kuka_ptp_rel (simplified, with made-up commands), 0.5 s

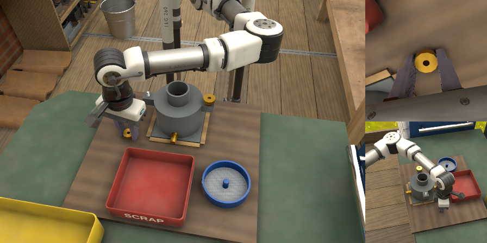R joints -28 96 85 99 83 94 -53, 719 -192 32, 0 0 -100, -31 -95 0, 28. Torso joints 500. Camera 1198 7 665, -64 -7 -77, -7 100 -3

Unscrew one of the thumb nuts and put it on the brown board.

GRIP(43.4)
